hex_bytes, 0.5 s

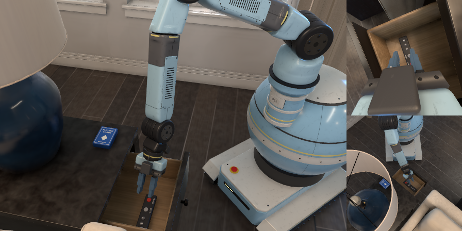R -90 896 615, -20 86 -48, -93 -1 37, 31. Camera 1520, 0 67 74, 100 0 0

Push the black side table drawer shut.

7F14955A55A3834BD9FFF
